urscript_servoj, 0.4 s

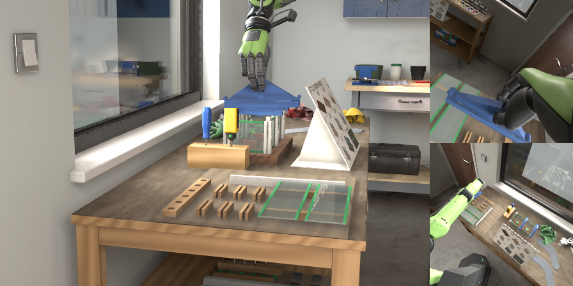R joints -57 80 26 52 105, 140 -788 310, -3 9 -100, 88 -47 -7, 10, tips 15 34 124, 24 58 125, 7 59 126, -10 38 62. Torso joints 932. Base. Camera 1572 -1111 451, -97 14 -19, 14 99 0
servoj([-0.9907, 1.3934, 0.4488, 0.9022, 1.8401])
rq_move(229)
set_thumb([0.015, 0.034, 0.124])
set_index([0.024, 0.058, 0.125])
set_middle([0.007, 0.059, 0.126])
set_ring([-0.010, 0.038, 0.062])
set_torso([0.932])
set_base([0.000, 0.000, 0.0000])

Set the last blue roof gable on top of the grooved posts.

servoj([-0.9848, 1.3846, 0.4359, 0.9152, 1.8310])
rq_move(255)
set_thumb([0.016, 0.044, 0.121])
set_index([0.023, 0.053, 0.123])
set_middle([0.006, 0.054, 0.124])
set_ring([-0.010, 0.038, 0.061])
set_base([-0.016, 0.000, -0.0010])
